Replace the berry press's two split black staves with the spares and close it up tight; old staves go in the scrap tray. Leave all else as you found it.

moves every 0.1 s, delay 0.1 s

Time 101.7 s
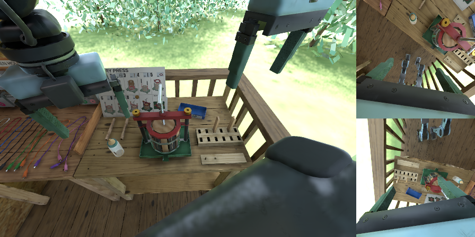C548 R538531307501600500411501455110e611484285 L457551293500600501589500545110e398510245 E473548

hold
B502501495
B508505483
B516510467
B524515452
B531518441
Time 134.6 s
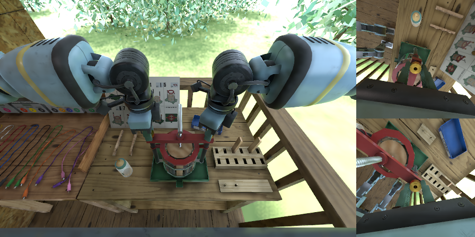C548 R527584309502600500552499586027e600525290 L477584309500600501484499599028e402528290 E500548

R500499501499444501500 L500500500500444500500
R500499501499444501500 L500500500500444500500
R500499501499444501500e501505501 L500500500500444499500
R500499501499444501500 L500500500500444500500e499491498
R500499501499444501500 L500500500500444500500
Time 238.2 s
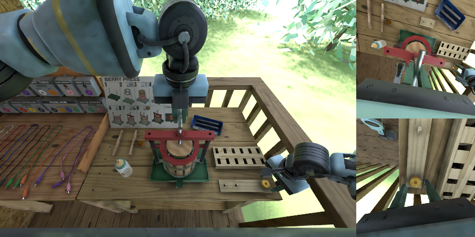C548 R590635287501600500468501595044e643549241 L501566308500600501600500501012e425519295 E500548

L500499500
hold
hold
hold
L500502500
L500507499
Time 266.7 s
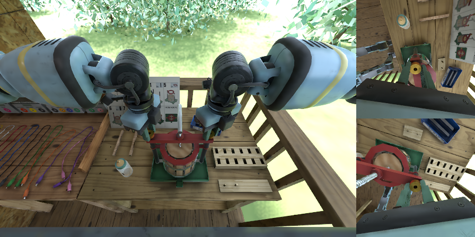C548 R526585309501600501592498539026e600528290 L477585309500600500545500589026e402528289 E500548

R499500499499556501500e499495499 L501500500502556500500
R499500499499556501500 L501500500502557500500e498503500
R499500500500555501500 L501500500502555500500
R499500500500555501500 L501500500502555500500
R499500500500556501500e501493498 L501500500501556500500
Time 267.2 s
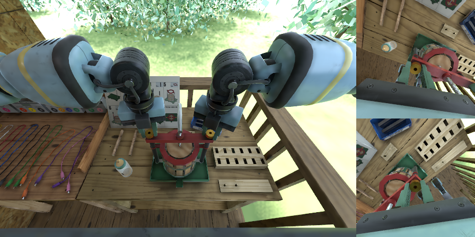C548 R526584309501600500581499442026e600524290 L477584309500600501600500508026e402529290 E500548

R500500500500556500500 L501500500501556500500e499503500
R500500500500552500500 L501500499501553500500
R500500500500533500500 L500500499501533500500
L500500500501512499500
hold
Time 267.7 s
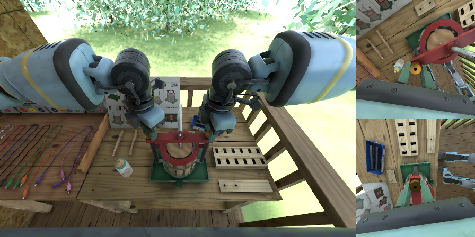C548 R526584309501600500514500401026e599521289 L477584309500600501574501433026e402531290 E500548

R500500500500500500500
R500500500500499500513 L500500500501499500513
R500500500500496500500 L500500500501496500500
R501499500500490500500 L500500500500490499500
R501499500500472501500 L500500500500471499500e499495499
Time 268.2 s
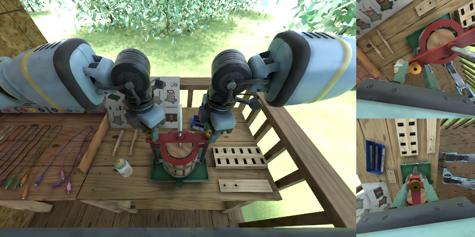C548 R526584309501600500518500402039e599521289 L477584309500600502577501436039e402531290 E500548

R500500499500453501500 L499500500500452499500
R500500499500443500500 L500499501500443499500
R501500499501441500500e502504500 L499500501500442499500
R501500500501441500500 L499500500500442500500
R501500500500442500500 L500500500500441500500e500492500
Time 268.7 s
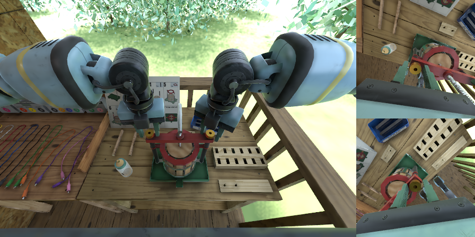C548 R526584309500600500589500454039e600524290 L477584309500600502598499521039e402530289 E500548

R501500500500442500500 L500500500500441499500
R501500500500441501500 L499500500500442499500
R501500500500440500500e502505500 L499500499500441499500e500496499
R501500500501441500500 L500500499500440499500
R500500500501441501500 L500500499500441499500e501493499
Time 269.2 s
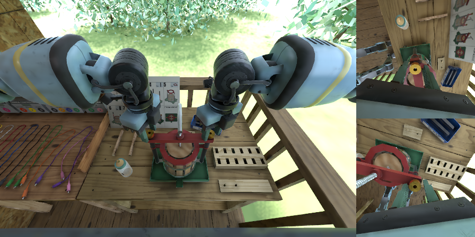C548 R527584309501600500582499557039e601527290 L477584309500600502527498596039e401527289 E500548

R500500501500441500500 L500500500500442499500
R501500501500441500500 L500499500500441499500
R500501501500441500500e501505500 L500500500499441499500e502494499
R500500501500442500500 L500500500499441500500
R500500501500441500500 L500500499500441500500
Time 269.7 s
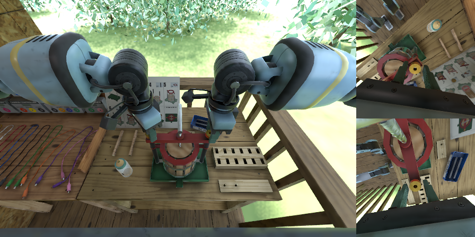C548 R527584309501600500488500599039e601530290 L477584309500600501427499569039e402524288 E500548

R500500501500441501500e500503500 L500500499500442499500e501491498
R499500501500441501500 L500500500500441499500
R499500501501441500500 L501499500500441500500
R499500500501442500500 L501500500500441500500
R499500500500441500500e499502501 L501500500500441499500e503493499
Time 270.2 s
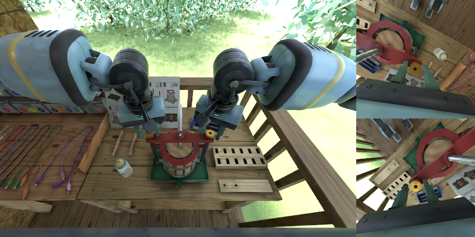C548 R527584310501600500407501536039e601532291 L477584308500600502405501468039e402520288 E500548

R499500500500441500500 L501500500500441499500
R499500500500441500500 L500500500500442499500
R499500500500444500461 L500500500500444499461e503490498
R499500500500462500500 L500500500499462500500
R500500500500486501500
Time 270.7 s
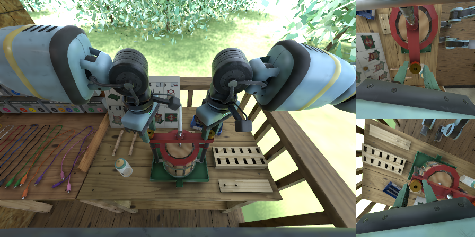C548 R526584310501600500421501438028e600534291 L477584308500600502480502402031e403516287 E500548

R501500500500519500500 L500500500500518500500
R501500500500545500500e501495499 L500500499500546500500
R502500500500558500500 L499500499500558501500
R502500500500561500500 L499500499500561501500
R502500500500560500500e502495499 L499500500500560501500e500507502
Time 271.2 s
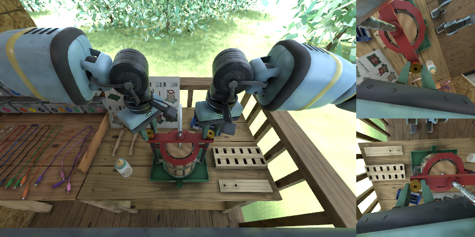C548 R526584310500600500400500492027e600534291 L477584308501600502429502430027e403518287 E500548

R502500499499560500500 L499500500501560501500
R502500499499561500500 L499500500501560501500
R501500499499560500500e501495499 L499500500501560501500e499506501
R501500499499561500500 L499500500501561501500
R501500499499560500500 L499500500501560502500
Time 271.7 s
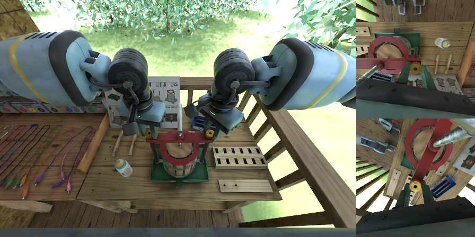C548 R527584309500600501448500586027e601531290 L477584308501600501405501533027e402522288 E500548

R501500499499560500500e500494499 L499500500502560501500e501504501
R500500499499560500500 L499500500502560501500
R500500499499561500500 L499500501502561501500
R500500499499560500500e500495499 L499500501502560501500e501505501
R500500499499560500500 L499500501502560501500
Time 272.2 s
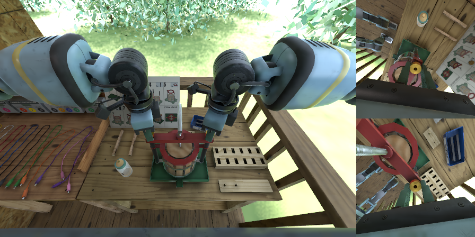C548 R527584309501600501554499584027e601529290 L477584309501600500487500599027e401526289 E500548

R500500499499561501500 L499500501502561501500
R499500500499561501500e499493499 L500500501503561501500e500503501
R499500500499561501500 L500500501502561500500
R499500500499561501500 L500500501502561500500e499502500
R499500500499561501500 L500500501501561500500
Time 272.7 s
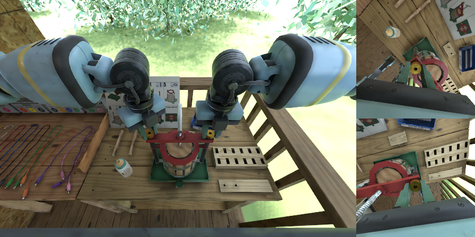C548 R526584309501600501599499488027e600525290 L477584309500600501583500555027e402528290 E500548

R500500501499560501500 L500500500501560500500
R500500501499561501500e500492498 L500500500501561500500e499505500
R500501501500561500500 L500500500501560500500
R500501501500556500500 L500500500501556500500e500502500
R501501501500536500500 L500500500501536500500
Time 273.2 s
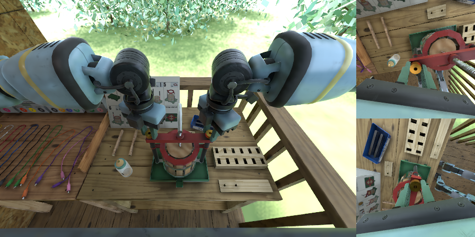C548 R526584309501600500534500406027e599522290 L477584309500600501587500450027e402531290 E500548

R501500500500513500500 L500500500501513500500
hold
hold
R501500500500496500512 L500500500501497500512
R501500500500490500500 L500500500501490500500
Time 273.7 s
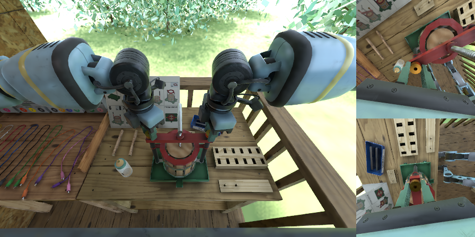C548 R526584309501600500514500401027e599521289 L477584309500600501575501433027e402531290 E500548

R501500500500471500500 L500500500500471500500
R501500499500451500500 L500500501500452499500
R501500499500443500500e502505500 L500500501500444499500e499494498
R501500499500441500500 L500500500500442500500
R501500499500441501500 L500500500500441500500
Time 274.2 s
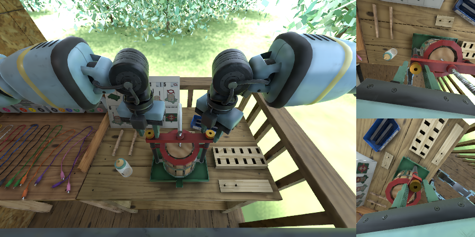C548 R526584309501600500576499435039e600523290 L477584309500600502600500499039e401530289 E500548

R501501500500441501500e502505500 L499500500500441499500
R501501500501441500500 L499500500500441499500
R500499500501441500500 L499500500500441499500e500494500
R501500500500442500500 L500500500500442499500
R501500501500441501500 L500500500500441499500e501494499
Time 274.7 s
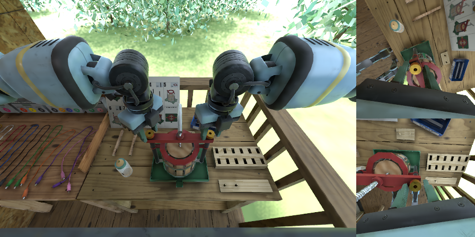C548 R526584309501600500593499537039e601526290 L477585309500600502547498588039e401528289 E500548

R501501501500441501500 L500501499500441499500
R501500500501442500500e501503500 L500500499500442500500
R500500500501442500500 L500499499500442499500
R500500501500441500500 L500500499500441499500e502492499
R500500501500441500500 L500500500499441499500
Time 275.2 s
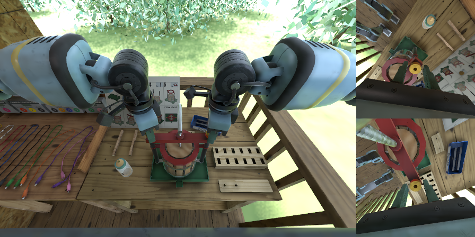C548 R527584309501600500511500599039e601529290 L477584309501600502444499583039e401525289 E500548

R500499501500441500500 L500500500499441499500
R500500501500441500500 L500500500500441500500e501493499
R499500501500441501500 L500500500500441500500
R499501501500441501500e498502501 L501500500500441500500
R499501501501441500500 L501500499500441499500e501491498
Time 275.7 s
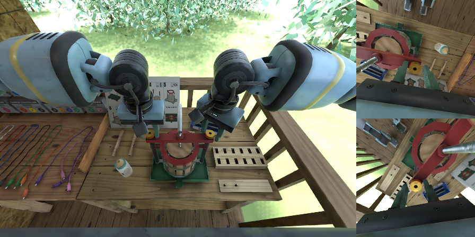C548 R527585310500600500417500556039e601533291 L477584309500600502401500489039e402521288 E500548

R499499501501441500500 L501500500500441499500
R499499500500441500500 L500499500500441499500
R499500500500441500500 L500500500499441499500
R499500500500444500460e499502500 L501500500500445500461e503490498
R499500499500462500500 L501500500500462500500
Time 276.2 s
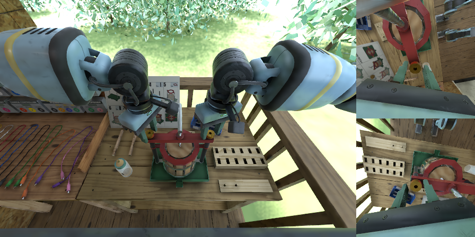C548 R526584310501600500412501453038e600534291 L477584308501600502463502407039e403518287 E500548

hold
R501500500500518500500 L500500499499518500500
R502500500500545500500 L499500499499545500500
R502500500500558500500e502495499 L499500499500557501500e497506501
R502500500500561499500 L499500499500560501500
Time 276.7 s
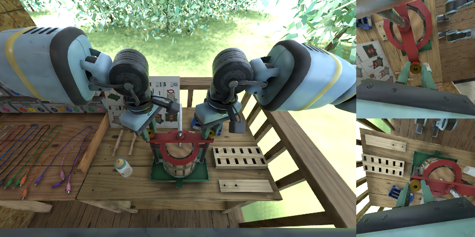C548 R526584310500600500405500470027e600534291 L477584308501600502446502416028e403517287 E500548

R502500499500561499500 L499500499500561501500
R502500499499561499500e501495499 L499500499500561501500
R502500499499560500500 L499500499501560502500
R501500499499561500500 L499500500501561502500
R501500499499560500500e500495500 L499500500501560502500e499504501
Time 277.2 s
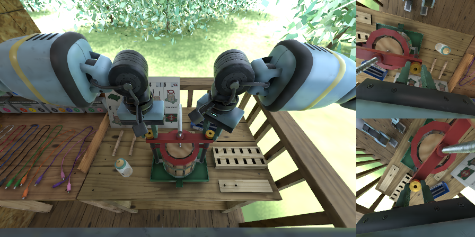C548 R527585310500600501431500572027e601532290 L477585309501600502401501511028e402522288 E500548

R501500498499561500500 L499500500501561502500
R500500498498561500500 L499500500501561502500
R500500499498561500500e499495500 L499500500501561502500e500503501
R500500499498560500500 L499500500502560502500
R500500499498561501500 L499500501502561502500
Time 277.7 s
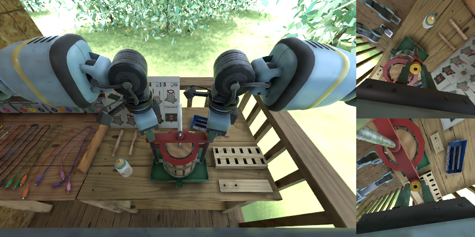C548 R527584309501600501535498594027e601530290 L477585309502600500466500594028e401525289 E500548

R499500499498560501500e500496500 L499500501502560502500
R499500499499561501500 L499500501502561501500
R499500500499560501500e500494499 L499500501502560501500e500502501
R499500500499561501500 L499500501502561501500
R499500501499561501500 L500500501502561501500
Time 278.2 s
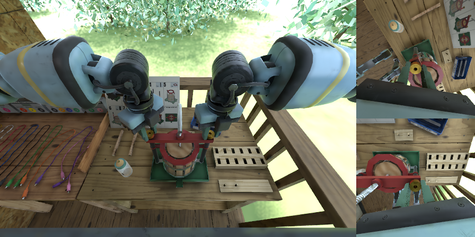C548 R526584309502600501599498511027e600526290 L477585309501600500569500572028e402528289 E500548

R500500501499561501500e499494499 L500500501502561500500
R500500501499560501500 L500500500502560500500
R500500501500561501500 L500500500502560500500e500502500
R500500501500561500500 L500500500501560500500
R501500501500557500500e501493498 L500500500501557500500
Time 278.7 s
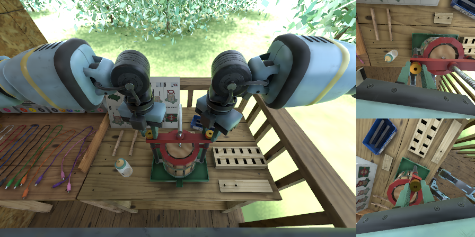C548 R526585309501600500554500416027e600524290 L477585309500600501596500470028e402530290 E500548

R501500501500536500500 L500500500501536500500
R501500501500513500500 L500500500500513500500
hold
hold
R501500500500497500512 L500500500500497500512
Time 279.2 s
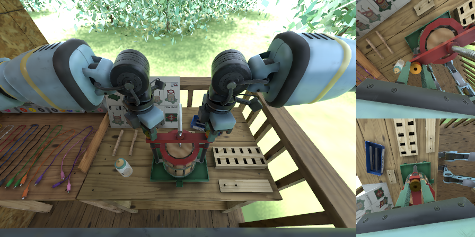C548 R526584309501600500514500401027e599522290 L477585309500600501574501433028e402532290 E500548

R501500500500490500500 L500500500500490500500
R501500500500471500500 L500500500500471500500e498496499
R500500499500452501500 L500500500500452500500
R500500499500442501500 L499499501500443499500
R501500499501441500500e502504500 L499500501500442499500e499495499
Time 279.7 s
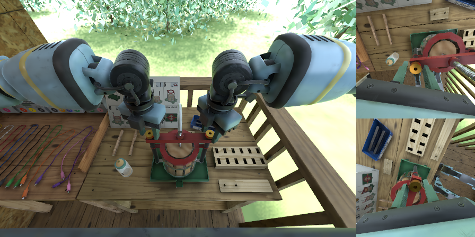C548 R526584309500600500560500420039e600523290 L477585309500600501597500477040e402531290 E500548

R501500500501441500500 L499500500500441499500
R501500500500441500500 L500500499500441500500
R501501500500441500500e502504500 L500500500500441500500e500493500
R501500500500441501500 L500500500500440499500
R501500500500441500500 L499500500500441499500
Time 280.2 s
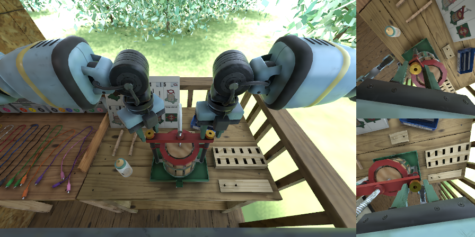C548 R526585309501600500599499516039e600526290 L477585309500600502565499576040e402528289 E500548

R501500500501441500500 L499500499500441499500
R500500501501441501500 L500500500500441499500e501493499
R501500501500442500500 L500500499500442499500
R501500501500441500500e501502500 L500500500500441500500
R500500500500442500500 L500500500499441499500
